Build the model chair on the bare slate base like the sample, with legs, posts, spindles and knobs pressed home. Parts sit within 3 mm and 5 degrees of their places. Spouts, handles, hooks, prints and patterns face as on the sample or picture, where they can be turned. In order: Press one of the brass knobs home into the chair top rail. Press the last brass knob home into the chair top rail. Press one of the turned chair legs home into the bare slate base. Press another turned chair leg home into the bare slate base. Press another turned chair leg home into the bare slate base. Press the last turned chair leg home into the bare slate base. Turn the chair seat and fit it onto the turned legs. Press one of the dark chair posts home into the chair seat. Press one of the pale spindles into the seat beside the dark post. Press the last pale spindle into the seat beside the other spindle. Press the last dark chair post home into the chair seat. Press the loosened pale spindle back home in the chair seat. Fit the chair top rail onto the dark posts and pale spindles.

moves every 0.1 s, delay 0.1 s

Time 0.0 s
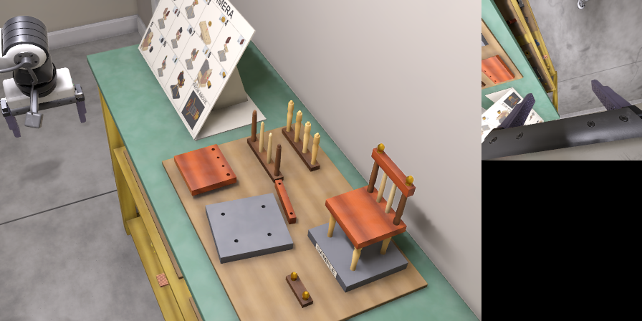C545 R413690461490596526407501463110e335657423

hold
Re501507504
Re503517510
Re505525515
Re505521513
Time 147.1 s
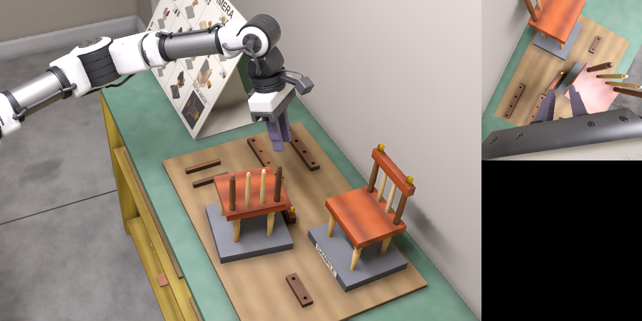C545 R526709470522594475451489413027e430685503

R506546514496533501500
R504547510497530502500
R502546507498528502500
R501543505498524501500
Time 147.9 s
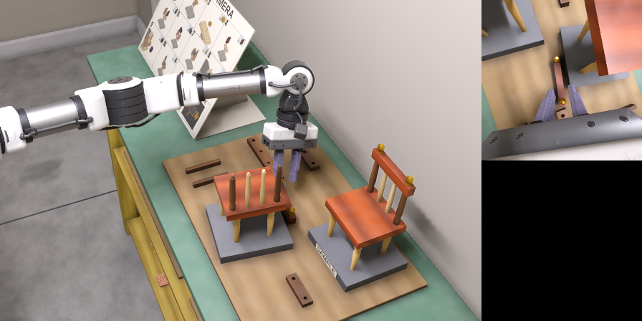C545 R529744478492591460406480471027e445694484

hold
R501500500
hold
hold
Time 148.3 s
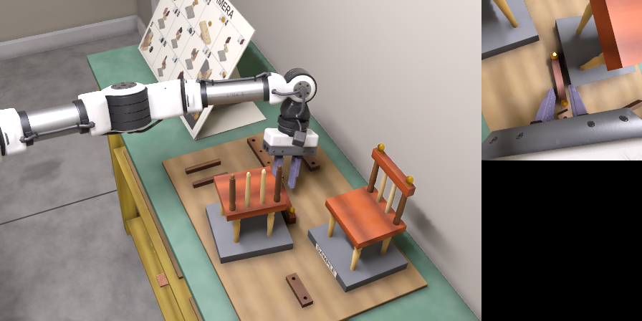C545 R529747478490591461405479475027e446695482

R501501500
R502503500500501500500
R502505499
R502506498
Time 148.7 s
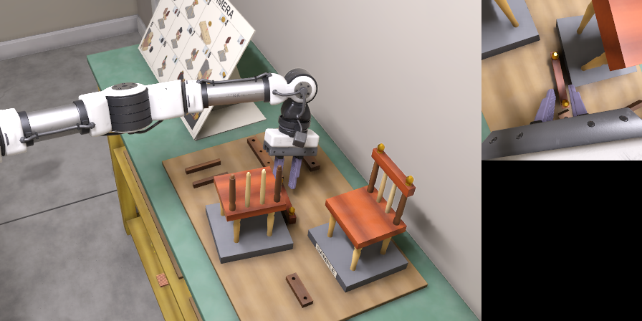C545 R529748478490591461405479476027e447695480

R501506499
R500506498
R499506498
R499506499
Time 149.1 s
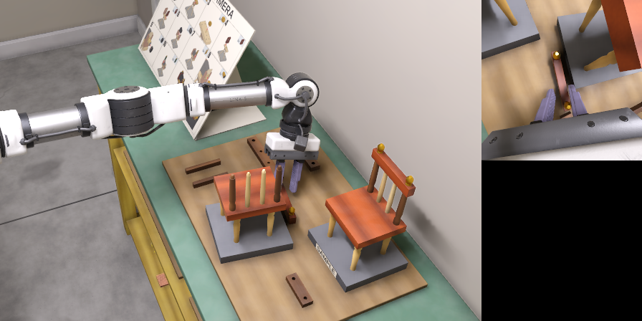C545 R530750477490591461405479476027e448695479

R499506499
R499506499
R499505499
R500503500
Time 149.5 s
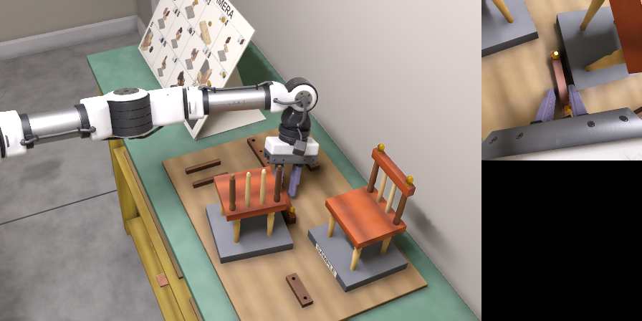C545 R529753477490591461405479476027e447697480

hold
hold
R500500500500500500473
hold
hold
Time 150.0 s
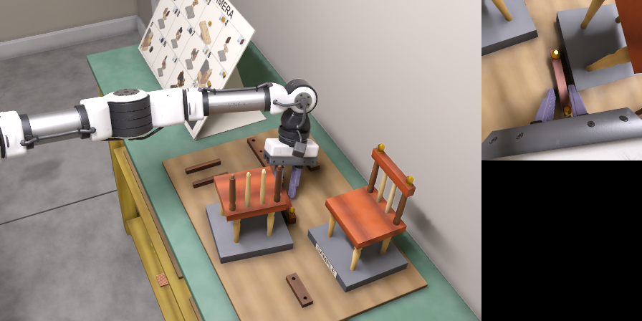C545 R529753477490591461405479476027e447697480

hold
hold
hold
hold
hold
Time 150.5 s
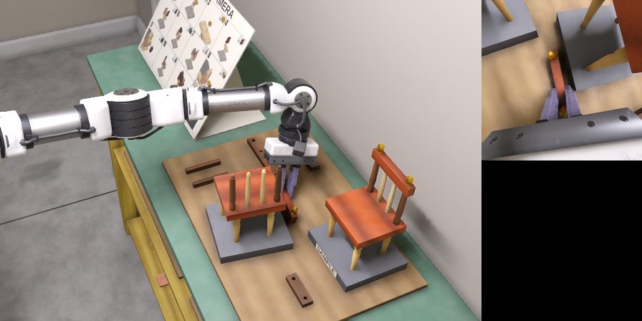C545 R529753477490592461405479476015e447697480

R500493500500498500500
R500483500500495499500e493495516
R501469499500490498500e485493527
R500459498501485498500
R499455496501479497500
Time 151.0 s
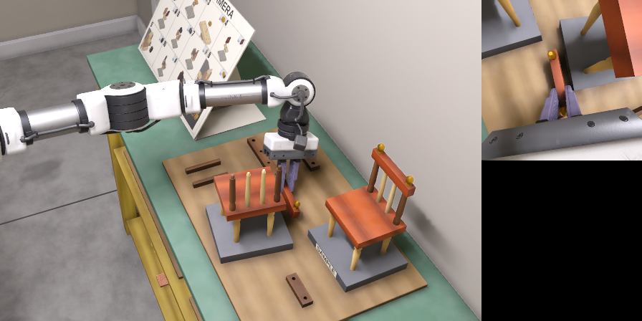C545 R530747477494592461407481469015e444696485

R499451495501475496500
R497451492502472496500
R495450489502469497500e478486525
R492451484503467497500e479482522
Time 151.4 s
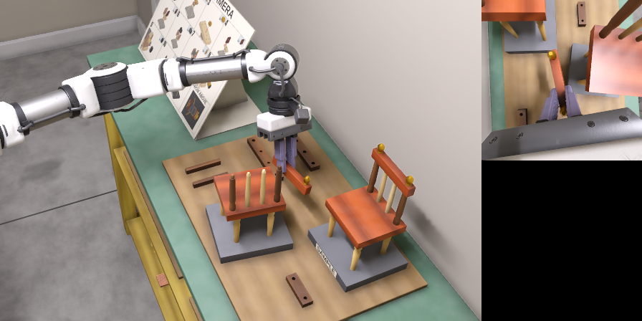C545 R529728475511593464421487440015e434693498

R489453481504465497500e481480518
R485457476504465497500e488480512
R482461473504465498500e493476506
R479467470505466499500e497472501
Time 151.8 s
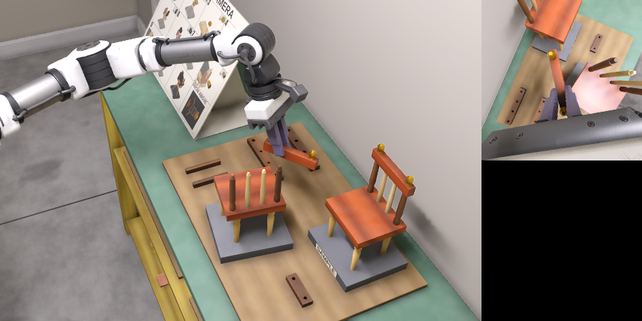C545 R525709467530593480457494410015e427686506

R477471468505468500500e504470494
R476475467504471500500e506471491
R477479468504474501500
R478484470503478501500
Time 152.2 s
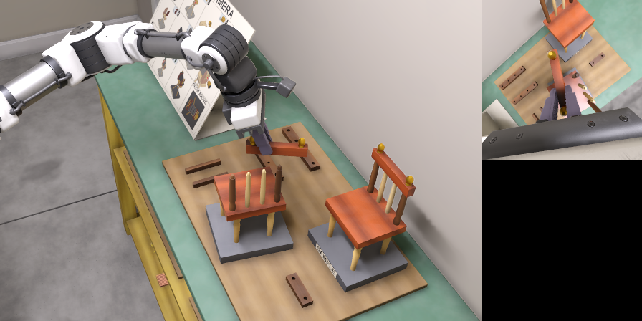C545 R516697454536593501500501400015e427674504

R481490473502483501500e508475486
R486500481501489501500e501476492
R492507489501493501500e499485496
R497508496
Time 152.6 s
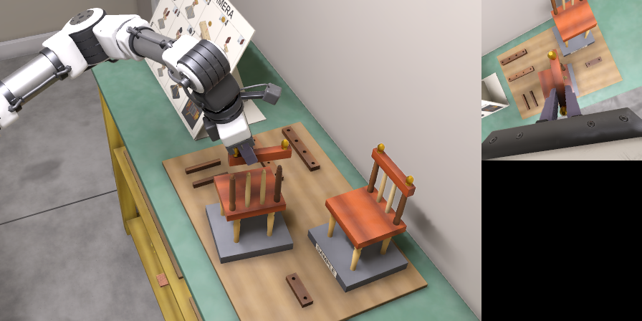C545 R509692444533593513525505403015e430664499

R499504499500499500500
hold
hold
hold
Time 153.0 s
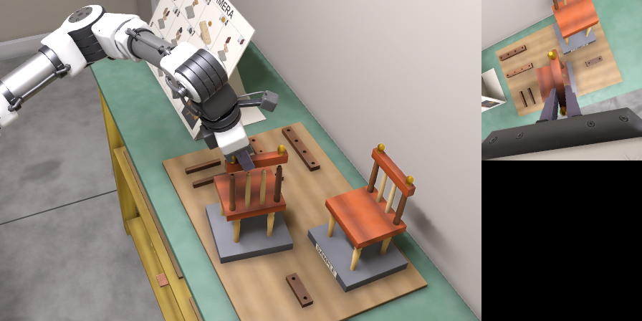C545 R508694443533593515528505404015e430663499

R501503500
R501505500499499500500
R501506500
R500504500
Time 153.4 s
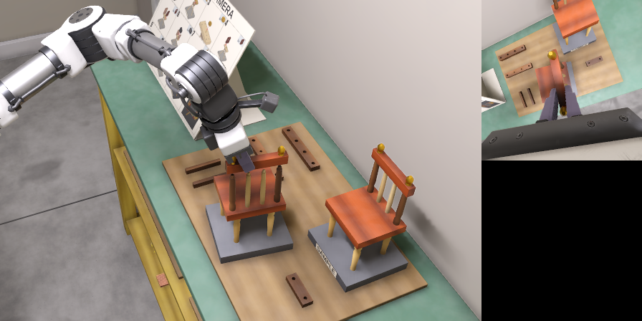C545 R508695443533593514528505404015e430664499

R500502500500500499500
hold
hold
hold
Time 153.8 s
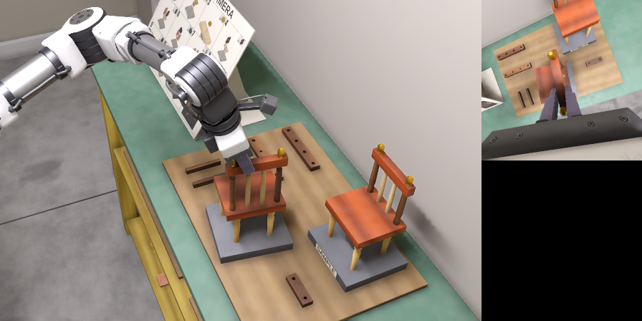C545 R508697443533593514529504404015e430665499

R500500500
R499500500500499500500
R499501500
R500501500500499500500
R500502500
R500503500
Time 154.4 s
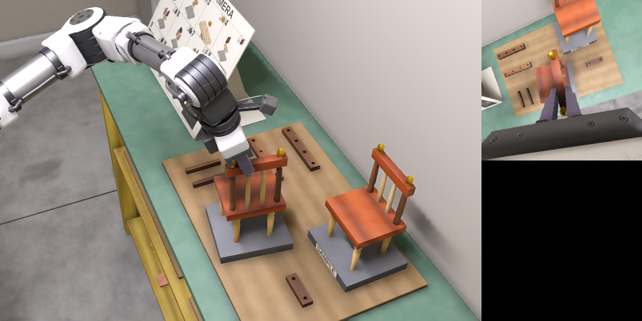C545 R508697443533593514530504405015e430665499

R500505500
R500506500
R500508499
R500510499
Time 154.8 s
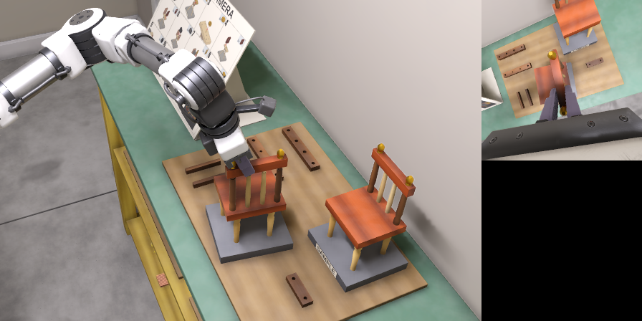C545 R508698443535592515530504405015e430666500

R500510500499500504500
hold
hold
hold
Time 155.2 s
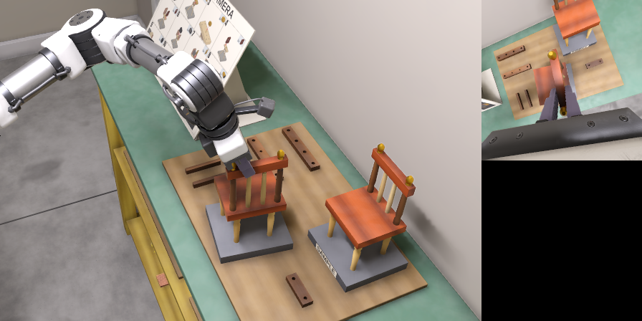C545 R508698442536592515530503405015e430666500

R499504500
R499500500
R500496500
R500494500
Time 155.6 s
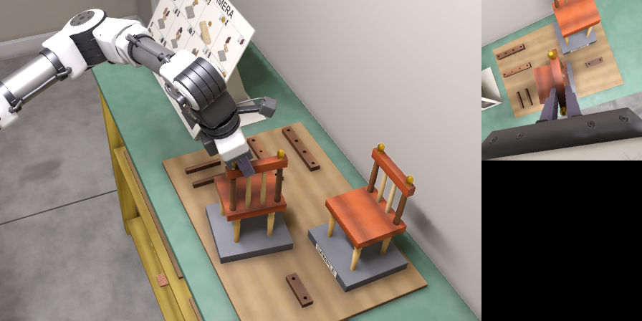C545 R508698442533593514530504405015e430666500

R500494500
hold
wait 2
R500500501
R501501501
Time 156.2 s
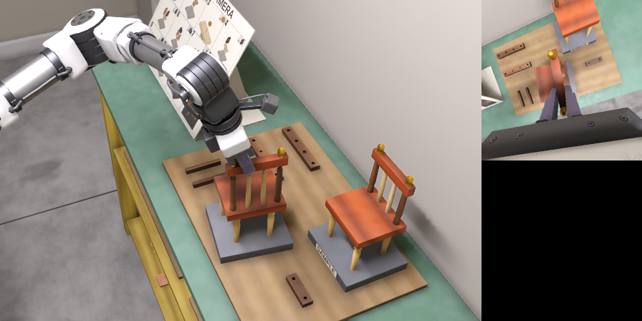C545 R508696442532594514530504405015e431665499

R502501501500501499500
R501501500
hold
hold
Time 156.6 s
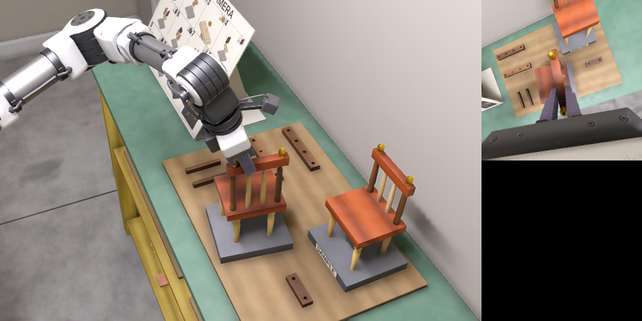C545 R508697443533593514529504404015e431666499

hold
R500501500500499501500
hold
R500503500
R500504500e498497501
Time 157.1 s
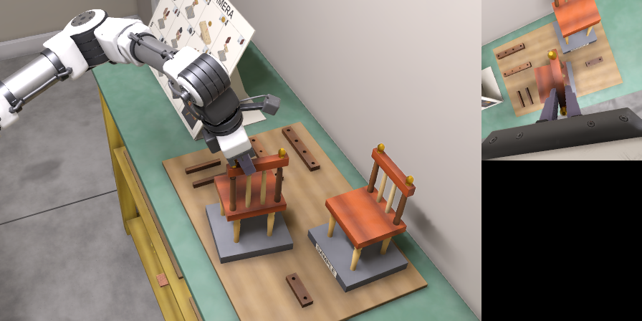C545 R508697443532594514530504405015e431666499

R500505500e499499501
R499506500
R499508500
R499510500499500503500
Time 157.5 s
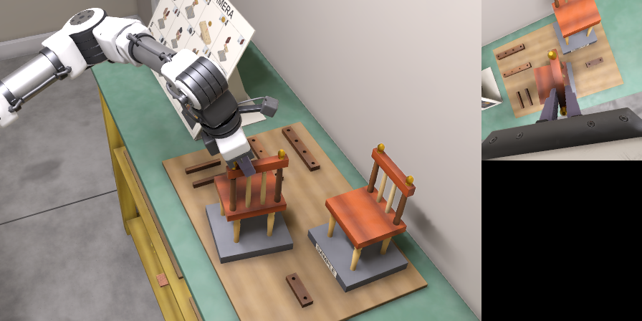C545 R508698443534593514530504405015e430665499

R500510500499500504500
hold
R500509500
hold
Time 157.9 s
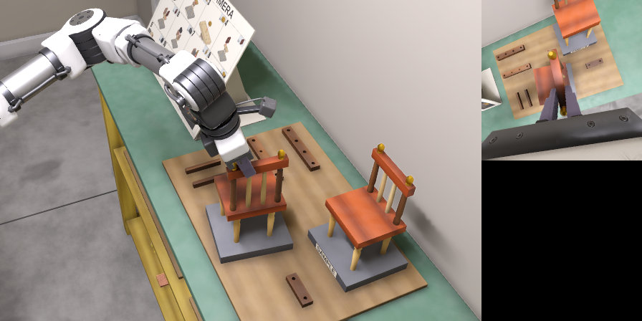C545 R508698443535592514530503405015e430666500

hold
R499504500
R499500500
R500496500
R500494500
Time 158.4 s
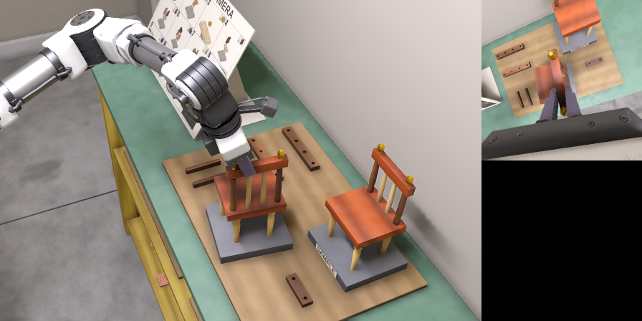C545 R508698443532594514530504405015e430666499

R500494500
hold
hold
hold
R500500500500501499500
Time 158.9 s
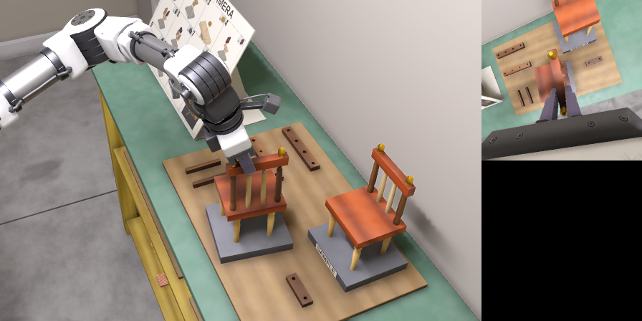C545 R508696443531594514530504405015e431665499

R501501500
R501501500499501500500
R501501500499501500500
hold
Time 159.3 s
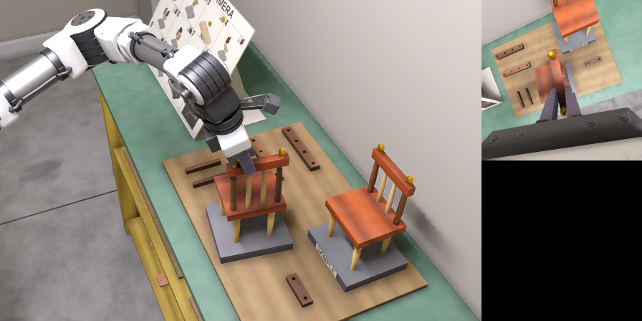C545 R508697443532594513529503404015e431665499

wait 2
R499500500
R499501500
R499501500
hold
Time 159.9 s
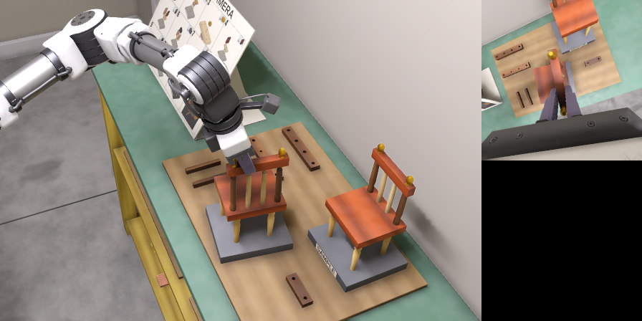C545 R508697443532594512528503404015e430666499

R500502500
R500504500
R499506500
R499506500
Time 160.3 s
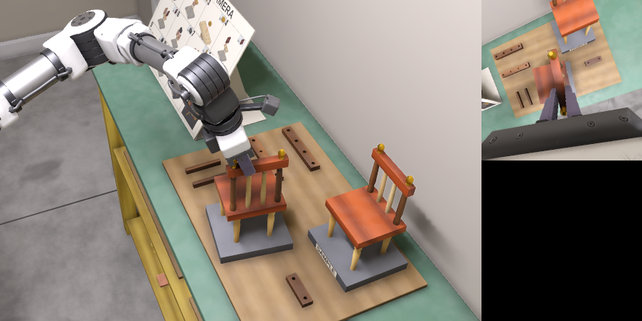C545 R508698443532594512528503404015e431666500

R500506500
R500505500
R500504500
R500504500
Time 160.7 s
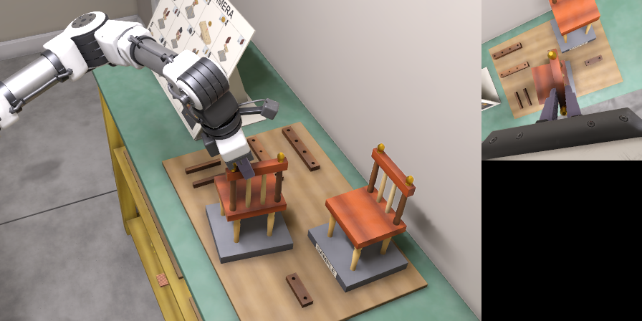C545 R508700443532594512528503404015e430668500

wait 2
R501502500
R501501500500500500510e500497499
R501500500500500500508e500497499
Re499497500
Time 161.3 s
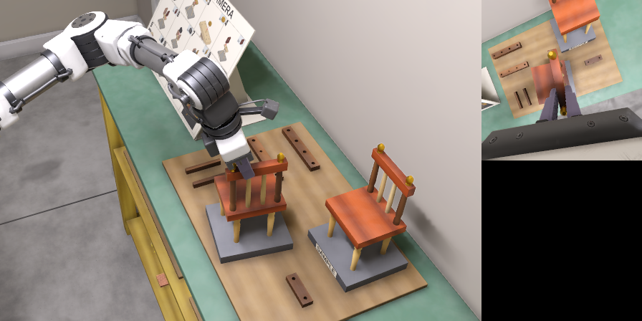C545 R508700442532594512528502404015e430667500

hold
hold
hold
hold
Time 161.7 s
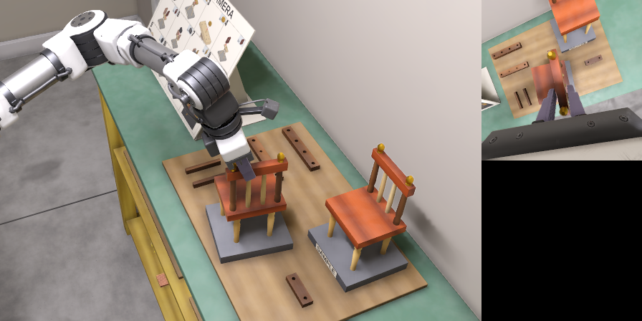C545 R508700442532594512528503404023e430667500

hold
R500492500
R500483500
R497474499
R491470497
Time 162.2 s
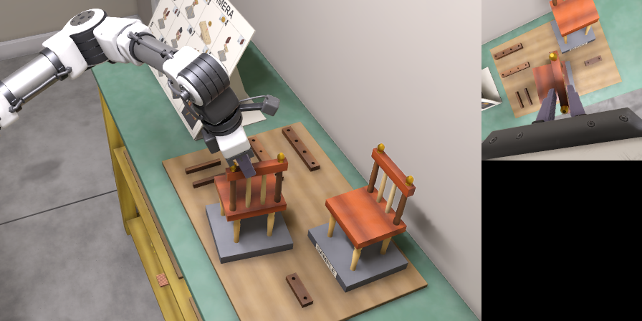C545 R508696443532594512529503404023e430665500

R482469495
R474471492e491482501
R470477492e489483503
R471484492
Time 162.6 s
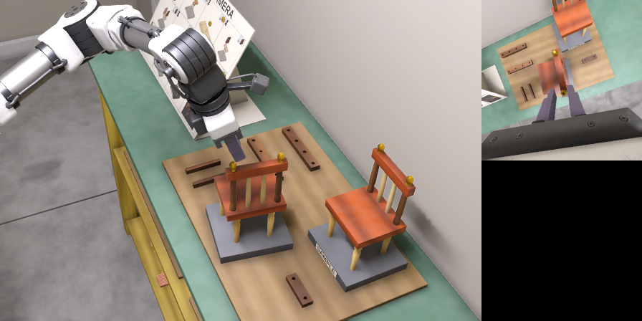C545 R502684440532594512528502404023e428659499

R477494494
R484500495
R492502498
hold
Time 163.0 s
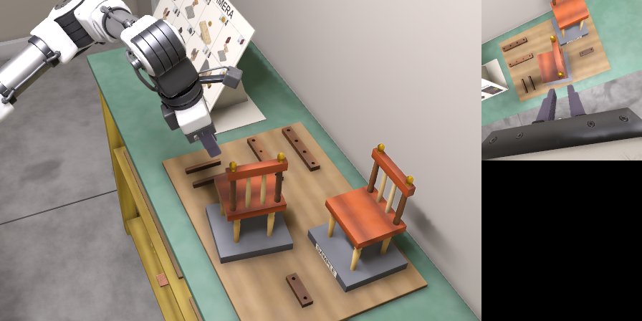C545 R492681438532594512528502404023e425657501

R500501500
hold
hold
R500500500501500500500
hold
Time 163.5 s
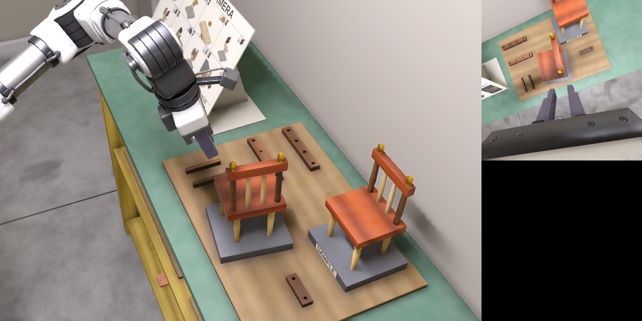C545 R491681437532594512528502404023e425657501

hold
hold
hold
hold
